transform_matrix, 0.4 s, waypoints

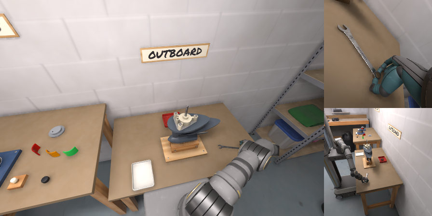R 340 -491 -2, 0 0 -100, 100 -9 0, 8, tips 14 24 90, 15 52 91, 5 38 52. Base. Head -12 44. Camera 20 140 817, 70 -15 -69, -21 -98 0
matrix: 0.092 0.996 0.001 0.340 0.996 -0.092 -0.004 -0.491 -0.004 0.001 -1.000 -0.002; gripper: 0.008; thumb: 0.014 0.024 0.090; index: 0.015 0.052 0.091; middle: 0.005 0.038 0.052
base: 0.000 0.000 0.000
head: -0.208 0.768

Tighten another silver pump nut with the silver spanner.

matrix: 0.078 0.997 0.003 0.341 0.997 -0.078 -0.002 -0.493 -0.002 0.003 -1.000 -0.003; gripper: 0.000; thumb: 0.014 0.030 0.088; index: 0.016 0.047 0.089; middle: 0.005 0.037 0.053
head: -0.207 0.767
